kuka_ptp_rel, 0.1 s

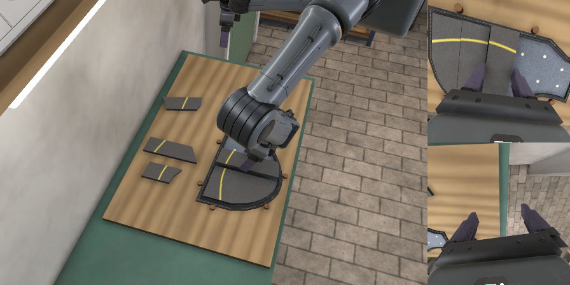R joints 21 -7 -29 74 66 -95 120, 502 -92 136, 4 3 -100, 40 -92 -2, 94. L joints 31 68 -118 119 24 -54 -86, 183 319 56, 33 9 -94, 24 -97 0, 57. Torso joints 584. Base. Camera -109 1064 1111, 31 -55 -78, -86 -51 3

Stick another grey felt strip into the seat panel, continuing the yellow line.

L: PTP_REL {A1 -0.23, A2 -0.34, A3 0.00, A4 -0.65, A5 0.07, A6 0.30, A7 0.19}
L: GRIP(47.0)
